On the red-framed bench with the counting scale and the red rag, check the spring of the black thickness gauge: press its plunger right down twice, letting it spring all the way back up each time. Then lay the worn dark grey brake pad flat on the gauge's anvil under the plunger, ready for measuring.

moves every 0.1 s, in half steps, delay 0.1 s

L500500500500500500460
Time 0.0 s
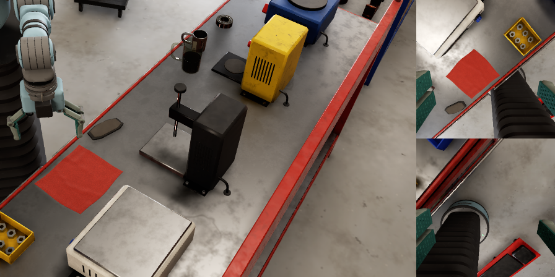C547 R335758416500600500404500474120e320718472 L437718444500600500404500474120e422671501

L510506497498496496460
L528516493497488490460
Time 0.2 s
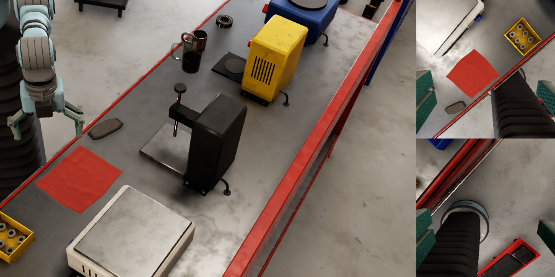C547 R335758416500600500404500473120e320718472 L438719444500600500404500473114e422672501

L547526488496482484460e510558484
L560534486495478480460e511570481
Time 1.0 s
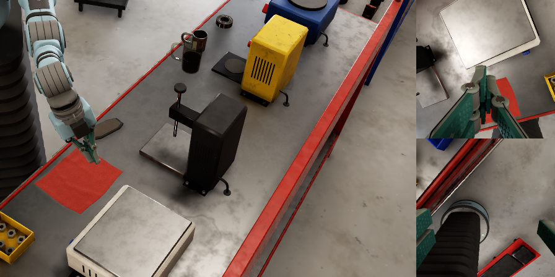C547 R335758416500600500404500473120e320718472 L462732442530595498423523441000e427694498

L556524519492474475500
L554522524491472473500
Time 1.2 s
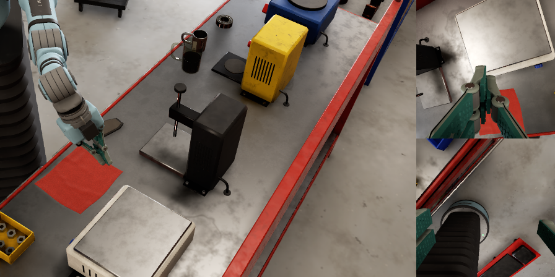C547 R335758416500600500404500473120e320718472 L470735444541591498433529431000e428704499

L550516529491472473500
L547512532491474473500
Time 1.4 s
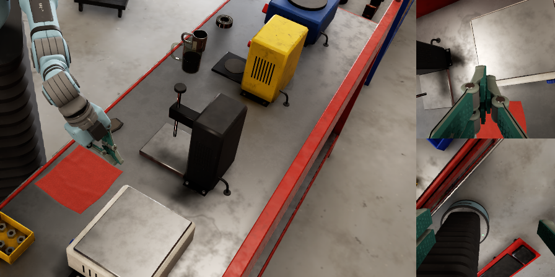C547 R335758416500600500404500473120e320718472 L474737446547588499441531425000e428707499

L545508536489474474500
L543504541489474474500
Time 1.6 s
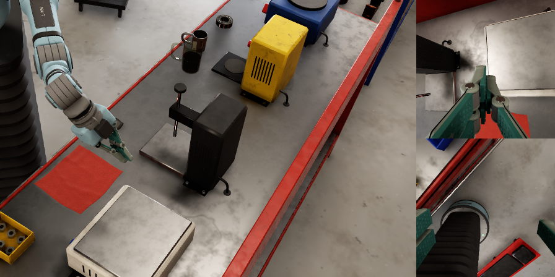C547 R335758416500600500404500473120e320718472 L479738450555583501451533419000e429713501

L538500546489474474500
L535498548489476474500
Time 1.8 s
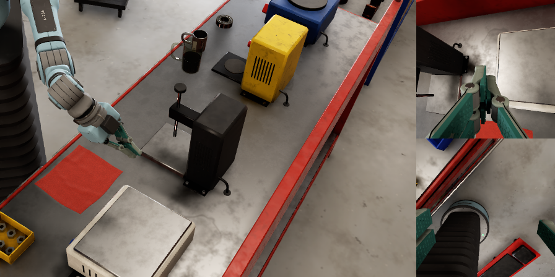C547 R335758416500600500404500473120e320718472 L484738454563578503462533413000e430719503

L532498551490476471500
L527498554490476471500
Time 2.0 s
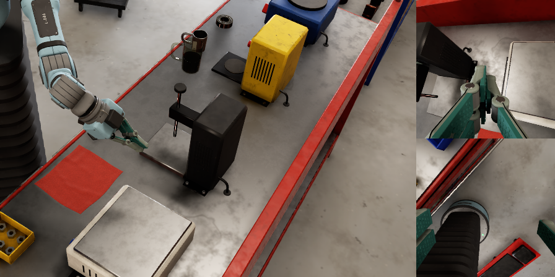C547 R335758416500600500404500473120e320718472 L487738460569572505473532409000e430725505

L522498558489474472500
L520496559487476473500
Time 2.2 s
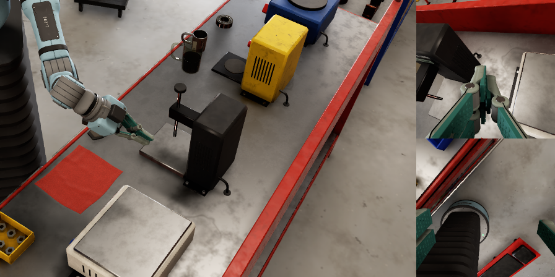C547 R335758416500600500404500473120e320718472 L490738466576565508484530406000e430731508

L518498563487476473500
L512498565489478472500
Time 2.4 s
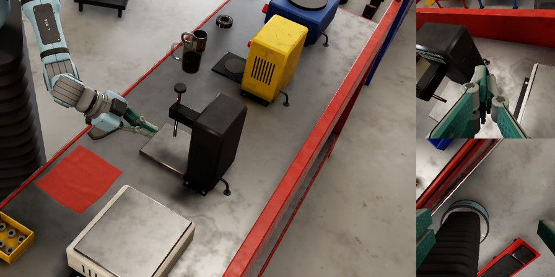C547 R335758416500600500404500473120e320718472 L492737472581558511494526403000e430737512

L510496569488478470500
L505494569486478471500
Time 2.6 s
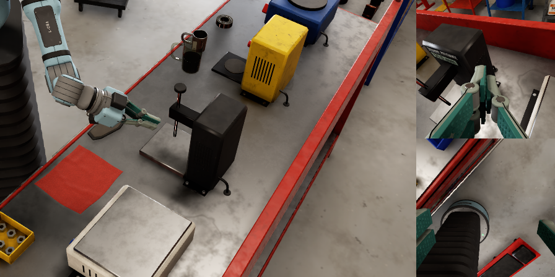C547 R335758416500600500404500473120e320718472 L493737479586550514504521402000e430742516

L500492572486478471500
L497490575484478472500
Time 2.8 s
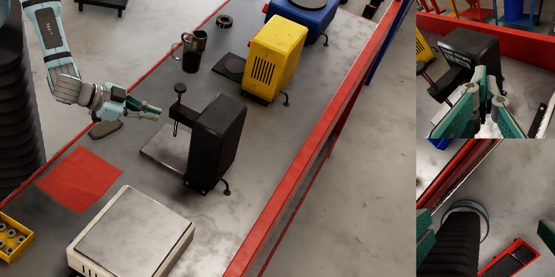C547 R335758416500600500404500473120e320718472 L494736486589542518513514402000e430747521

L495488567486482476500
L493488555489484478500
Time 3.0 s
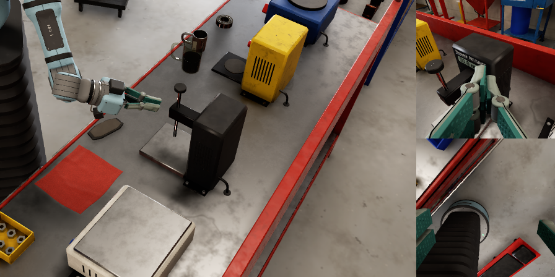C547 R335758416500600500404500473120e320718472 L493735494592534521520505402000e429752526

L494492534496490487500
L498496514499494494500
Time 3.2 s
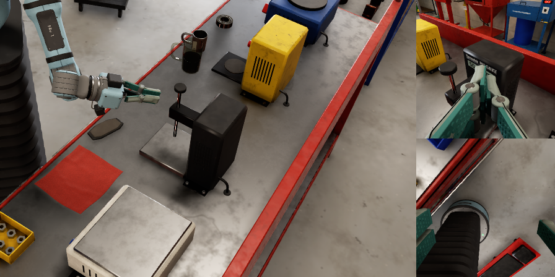C547 R335758416500600500404500473120e320718472 L492734499593529524525500403000e429755531

L499498503
R500500500 L500500500500498500500
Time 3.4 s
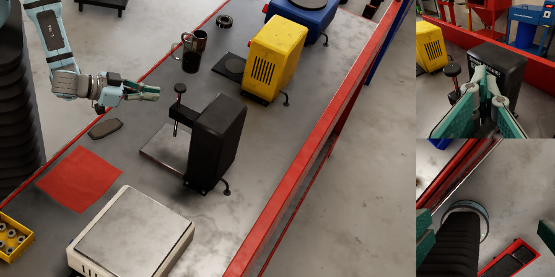C547 R335758416500600500404500473120e320718472 L492734500593527525526500403000e429756532

L500500500
hold
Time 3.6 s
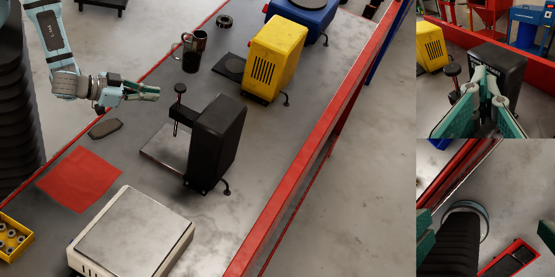C547 R335758416500600500404500473120e320718472 L492734500593528525526500403000e428756531

L508498512
L520498526501498497500
